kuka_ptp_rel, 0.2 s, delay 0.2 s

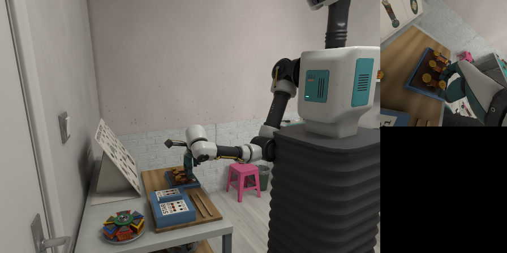R joints 20 -5 85 -43 -112 96, 424 -302 62, 1 0 -100, -31 -95 0, 26, tips 14 26 124, 24 67 125, 6 67 125, -10 42 56, -22 41 51. Torso joints 442. Base. Camera 832 555 493, -43 -88 -23, -90 44 -3

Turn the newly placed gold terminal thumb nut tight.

PTP_REL {A1 -5.90, A2 2.00, A3 8.95, A4 7.77, A5 9.90, A6 -20.52}
GRIP(34.0)
SET_middle({middle_x 0.0, middle_y 0.0, middle_z 1.0})
SET_ring({ring_x 0.1, ring_y -0.5, ring_z 3.3})
